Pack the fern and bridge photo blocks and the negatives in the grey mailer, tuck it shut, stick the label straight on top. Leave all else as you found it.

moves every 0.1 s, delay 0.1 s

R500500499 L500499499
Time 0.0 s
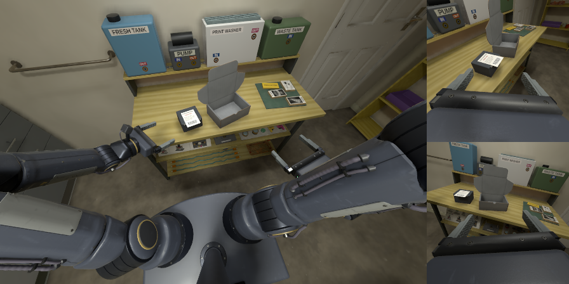C558 R571615322461518590587476542110e566531270 L449625345557538573574515435110e412537259

B500498501
B501492503
L501500500 B501483506
B502475509
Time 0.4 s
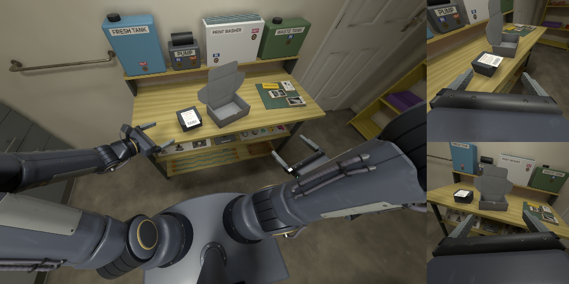C558 R571615322461518590587476542110e566531270 L449625345557537573574515435110e412537259

R502500500 B503467513
B503460516
B504453518
B504447520
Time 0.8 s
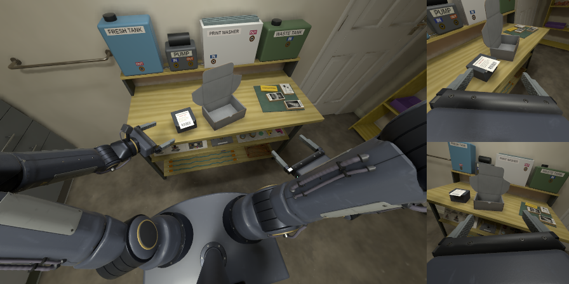C558 R571615322461518590587476542110e564531269 L449625345557537573574515435110e411537259

B505443522
B506437525
B506434525
B506430526
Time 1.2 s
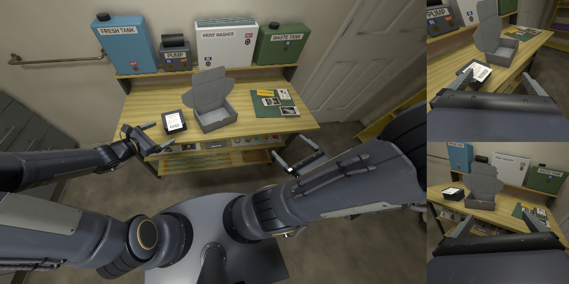C558 R571615322461518590587476542110e563531269 L449625345557537573574515435110e409537259

B507429527
B507430527
B506429528
B506429528
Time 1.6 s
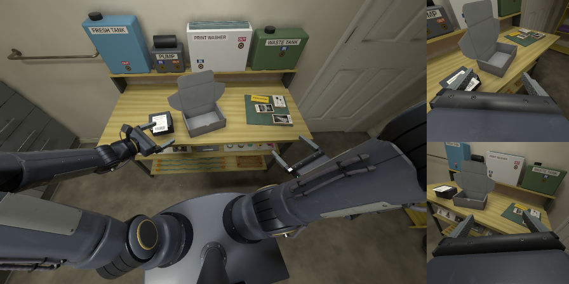C558 R571615322461518590587476542110e563531269 L449625345557538573574515435110e409537259

B506433526
B506436524
B506440523
B505445521
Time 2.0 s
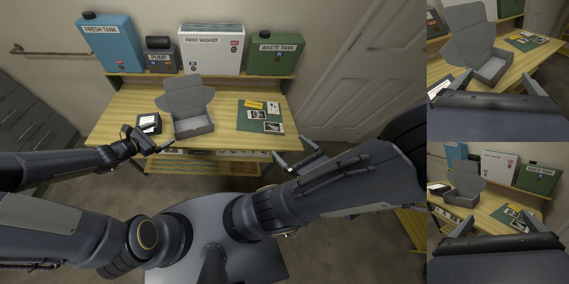C558 R570615322461518590587476542110e563531269 L449625345557538573574515435110e409537259

B504450519
B503456517
B503464514
B503472511
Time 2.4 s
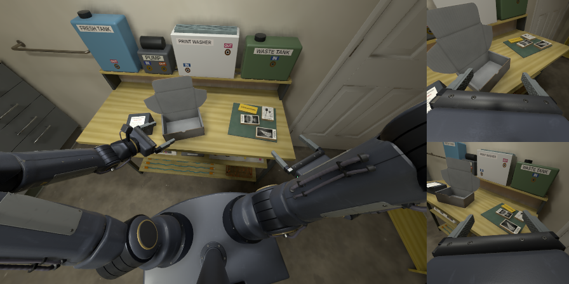C558 R570615322461518590587476542110e563531269 L449625345557538573574515435110e410537259

B502480508
B501488505
hold
hold
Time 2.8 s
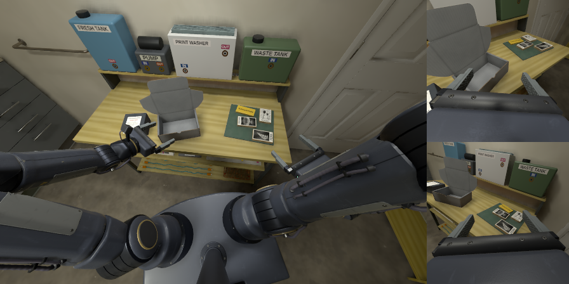C558 R570615322461518590587476542110e565531270 L449625345557538573574515435110e412537259

hold
hold
hold
R500503505498498499485 L494495498499500501500
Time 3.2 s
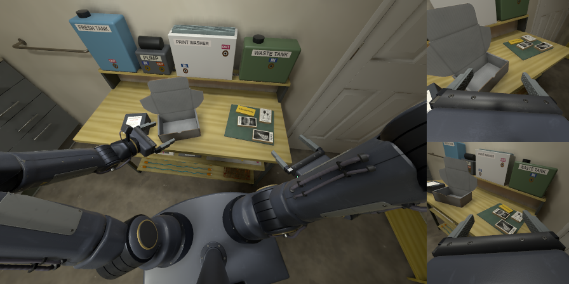C558 R570615322461518590587476542110e566531270 L449625345557538573574515435110e412537259

R500507511496495497500 L485489497497501501500
R500513520493492495500 L473483498494503502500
R500518528491489494500 L463480501491504504500
R500520532489488493500 L456484507489504505500
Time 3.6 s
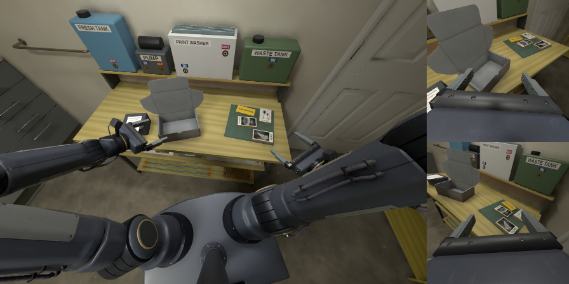C558 R570619329454527585582475552098e567531270 L441619345558544569572513432110e414536254

R500521533489487492500 L454491513488504505460
R500522534488487492500 L453500520488504505460
R501522535488487492500 L455507525489504505460
R501521534489487492500 L458514529489504505500
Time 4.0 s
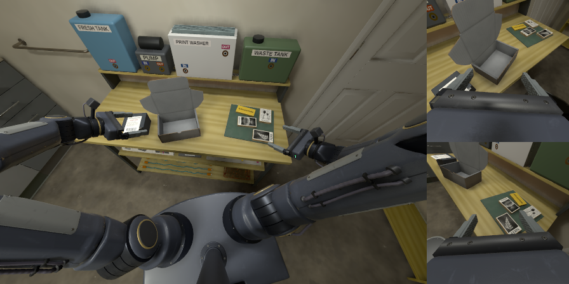C558 R570628343443546568567478571095e575534273 L421617351558559557567506426103e413537257

R501521533489487492500 L461517531490504505460
R502520532489487492500 L466518531491503505462
R502520532489487491500 L469518530492503504500
R502523529489487491500 L476515524494502503500
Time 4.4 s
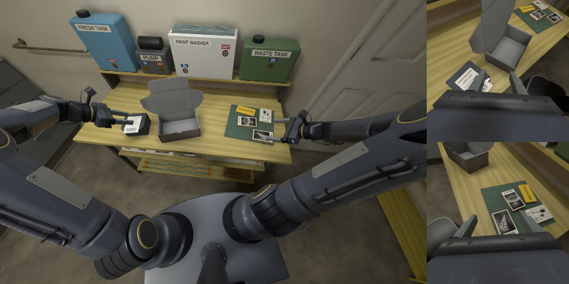C558 R571638358438563547548484586095e587540282 L405624365556570543562499422046e407545276

R500526523489488492500 L485510515497501502500
R499530515489488492500 L493503506
R497531508489488493500 L498500501500500501500
R496525502492491495500
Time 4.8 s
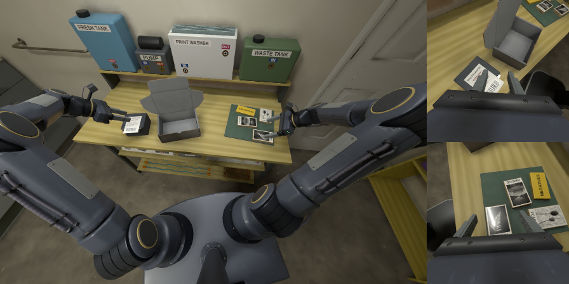C558 R571650367439576523530495595095e593549296 L399628370555574539561496421044e405553286

R497518499495494496500
R499509498
hold
hold
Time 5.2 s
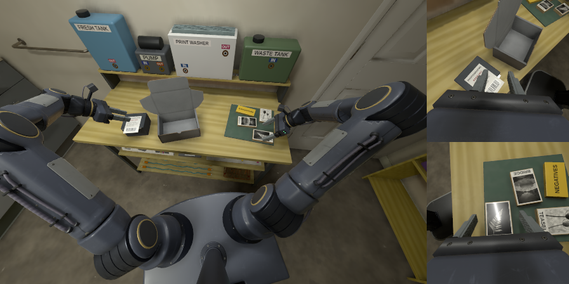C558 R570656367441580514522500597095e594554304 L400628370555574539561497421044e405553286

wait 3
R499498498 L499499499
hold
L500499498
hold
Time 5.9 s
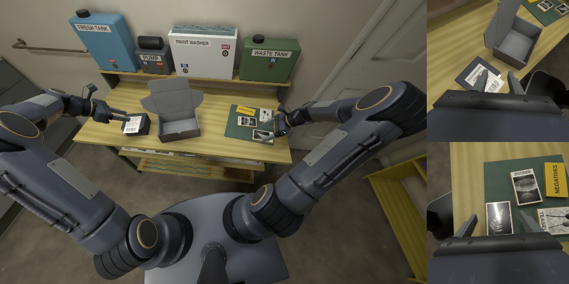C558 R570656367441580514523500597095e593554304 L399628370555574539561497421044e405553286

L500499499
R500500499
R501504499
R502509499
R501515500e508511506
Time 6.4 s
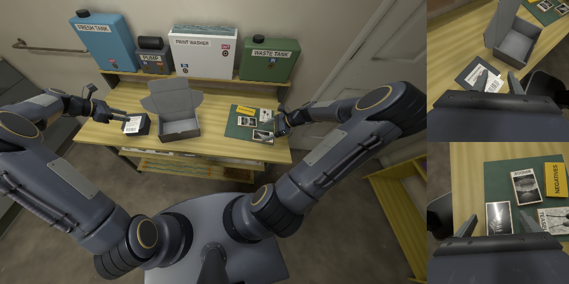C558 R570657367441580514523500597095e594554304 L399628370555574539561497421044e405553286

R499518500500500500487
R499516499
R498511499
R499506499
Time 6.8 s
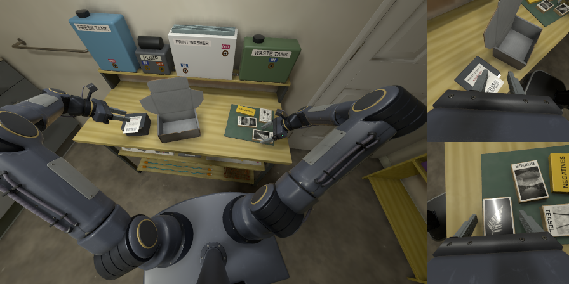C558 R570664367441580514522500597095e596559307 L399628370555574539561497421044e405553286

hold
hold
R500499499500500500478
hold
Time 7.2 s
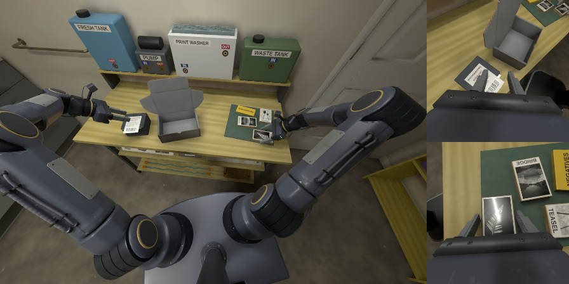C558 R570666367441580514522500597082e597560308 L399628370555574539561497421044e405553286

hold
hold
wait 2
R499490500
R498480500500499500500
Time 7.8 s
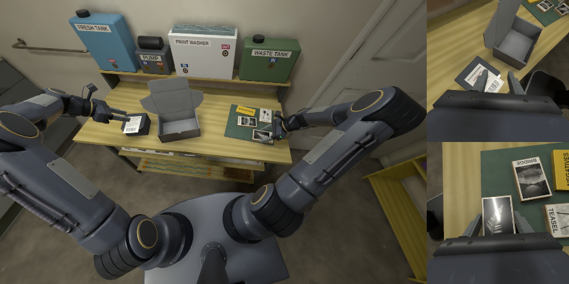C558 R570666367441580514522500597070e597560308 L399628370555574539561497421044e405553286

R491467500
R482459501500498500500
R468462503500497500500
R457471505500495500500
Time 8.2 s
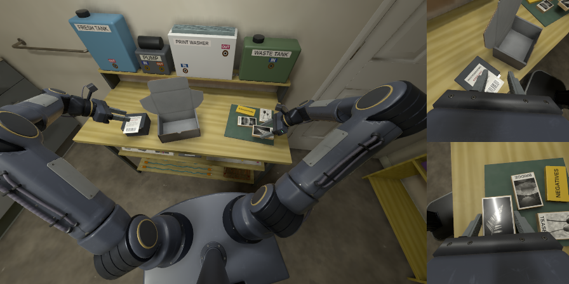C558 R566653367441580513521500598070e592553303 L399628370555574539561497421044e405553286

R450483506500495500500
R448491506500495500500
R446493506500494501500
R447494506501494501500
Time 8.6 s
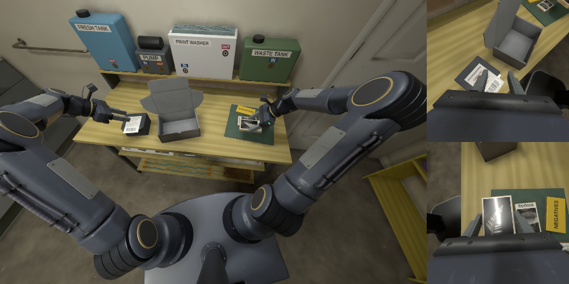C558 R546645370441580508514500599070e585549305 L399628370555574539561497421044e405553286

R446494506501495500500
R446494505500495500500
R447495505500495500500e484507520
R447496506500495500500
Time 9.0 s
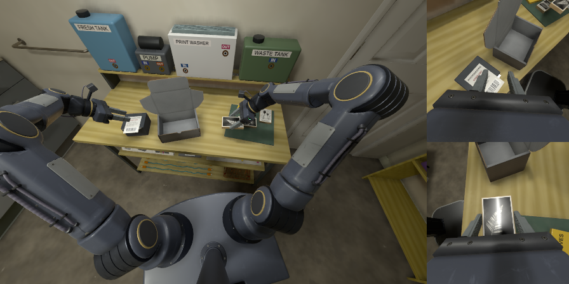C558 R522643373440580503505500600070e578549311 L399628370555574539561497421044e405553286

R447497505500494500500
R446498504501494501500
R447499503501495501500
R446500503500495500500
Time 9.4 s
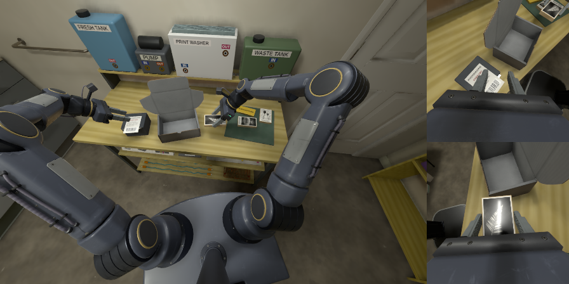C558 R499642376440580498497500600070e569553320 L399628370555574539561497421044e405553286

R446501503500495500500
R447501503501495500500
R447501502501494501500
R446501502500494501500
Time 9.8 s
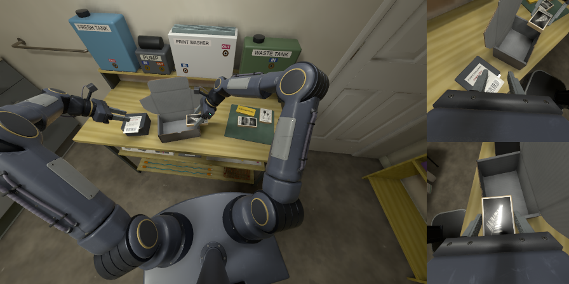C558 R476643377441580493489500599070e555557329 L399628370555574539561497421044e405553286

R447502502500495500500
R452502502500496500500
R463501502501496501500
R477500501
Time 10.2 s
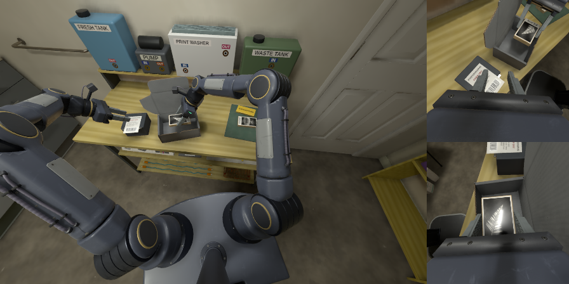C558 R453644379441580488481501598070e538564334 L400628370555574539561497421044e405552286

R489499500
R497499499500500500500
hold
hold
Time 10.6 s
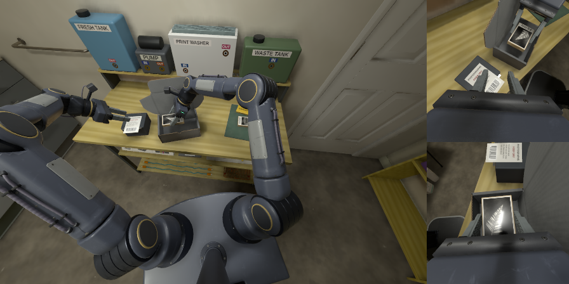C558 R447644379441580488479500598070e533567335 L400628370555574539561497421044e405552286

hold
hold
R502499500
R503499500
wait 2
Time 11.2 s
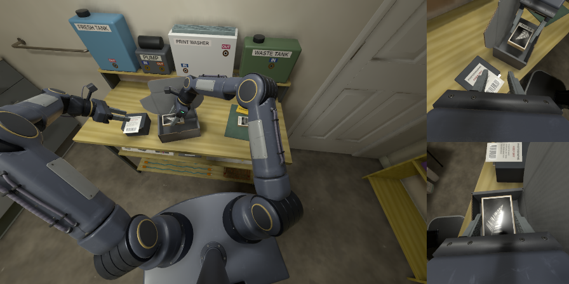C558 R447644379441580488479500598070e533567335 L400628370555574539561497421044e405553286

hold
R501506499e501507505
R501516499
R501530499
R500538499
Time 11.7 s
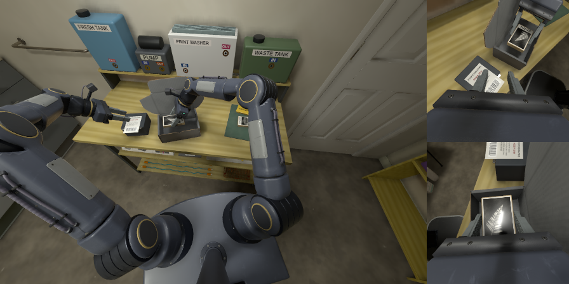C558 R447648379441580488479500598070e534569337 L400628370555574539561497421044e405553286

R501537499
R501529500
R501519499
R501512499500500500513
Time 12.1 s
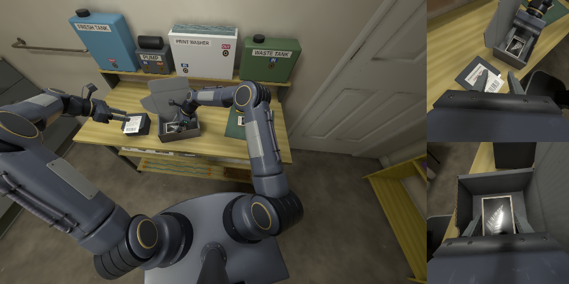C558 R447663379441580487479500598070e532577341 L400628370555574539561497421044e405552286

R501506499
hold
hold
hold
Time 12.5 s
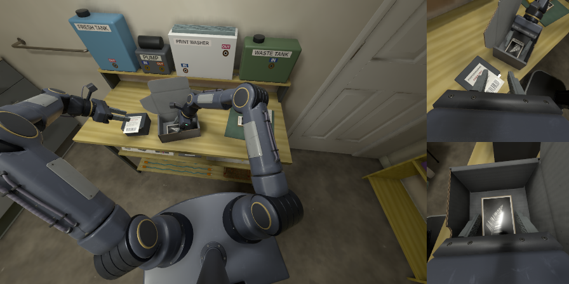C558 R447666379441580487479500598084e532579342 L400628370555574539561497421044e405552286

hold
R501491499
R501480499
R501464499
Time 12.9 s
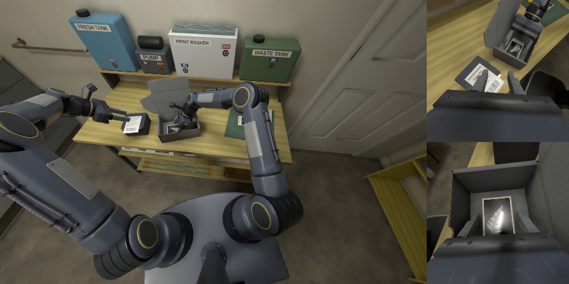C558 R447664379441580487479500598083e532578341 L400628370555574539561497421044e405552286

R504453500
R514449501500501500500
R526457501500502500500
R540471502500503500500
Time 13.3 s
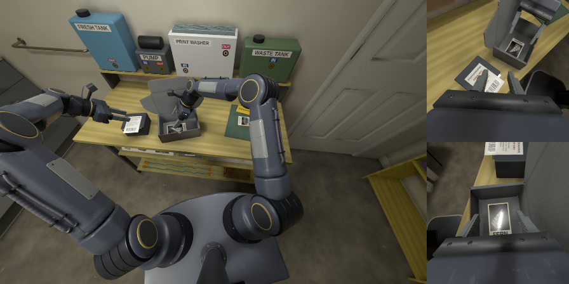C558 R451645380441580488480500598083e535568336 L400628370555574539561497421044e405552286

R551486503500504500500e539485492
R555496504500504501500e540490493
R556499504500504501503e538491491
R554499504500504500500
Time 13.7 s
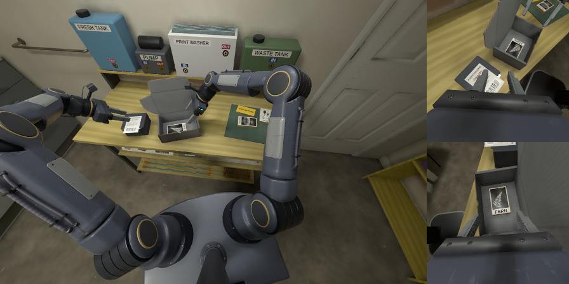C558 R472640381440579492486499599083e550560331 L399628370555574539561497421044e405553286

R555499506500505500500
R555499507499505500500
R556499507499504500500
R556500507500504500500
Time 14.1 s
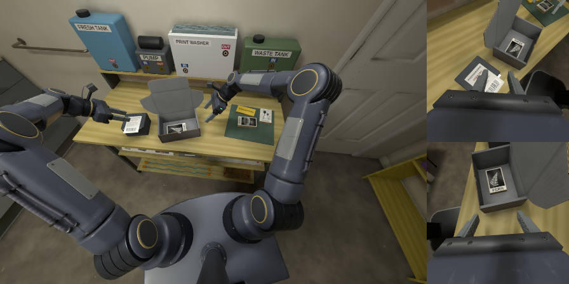C558 R495640384439579496493500600086e564557326 L399628370555574539561497421044e405553286

R554500507500504500500
R556501507500505500500
R555502507500504500500
R554504507500504500500e522506494
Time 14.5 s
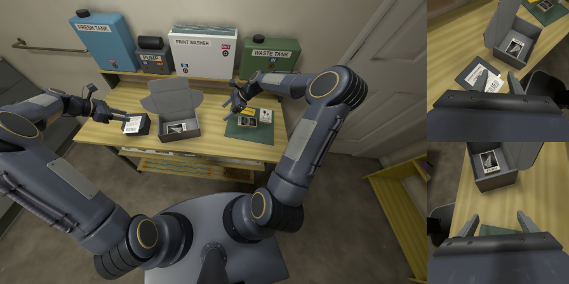C558 R519640387439579500500500600086e574556322 L399628370555574539561497421044e405553286

R555506507500505500500
R554507506500505501500
R553510507500505501500
R544521507500505500500
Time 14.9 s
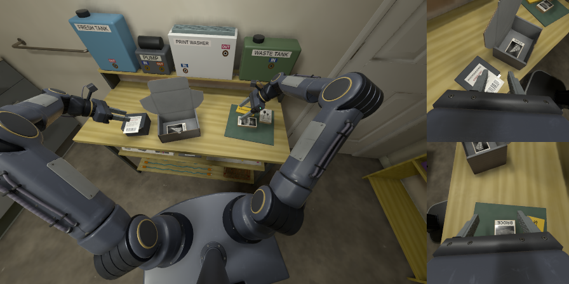C558 R542643390438579504506500600086e583558319 L399628370555574539561497421044e405553286

R535531506500505500500
R518529503500504500500
R505522501
R499511500
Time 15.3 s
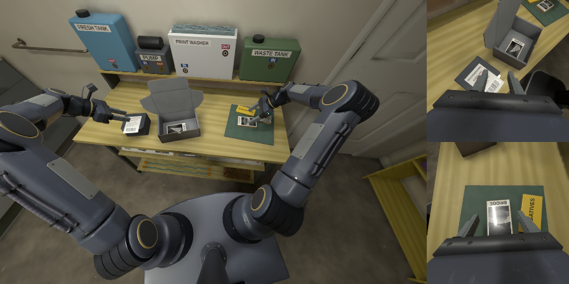C558 R554654392438578508513500599086e588565321 L399628370555574539561497421044e405553286

R499503499500501500500
hold
hold
hold
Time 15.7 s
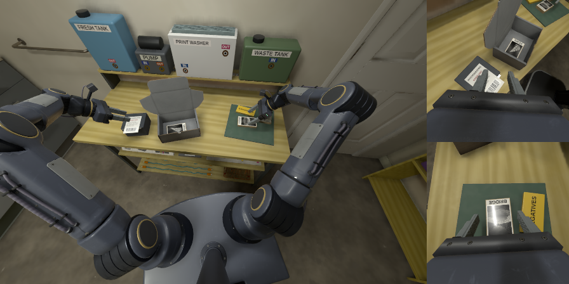C558 R554656392438578508514500599086e589567322 L399628370555574539561497421044e405553286

hold
R499499500
R498499499
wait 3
R499504500
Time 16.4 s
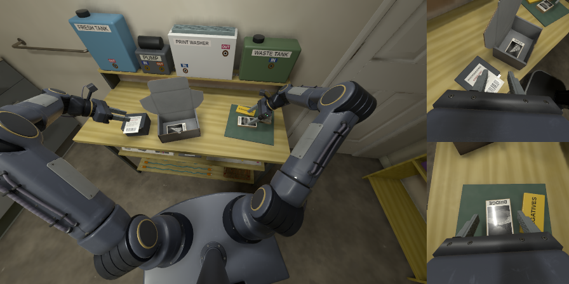C558 R553656392439578508514500599086e588566322 L399628370555574539561497421044e405553286

R497509500
R496515500
R495518499500500500495
R496516499
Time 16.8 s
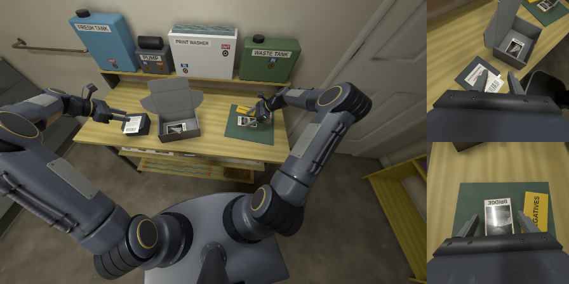C558 R552661393438578508513500599086e589568324 L399628370555574539561497421044e405553286

R498511499
R499506499
hold
hold
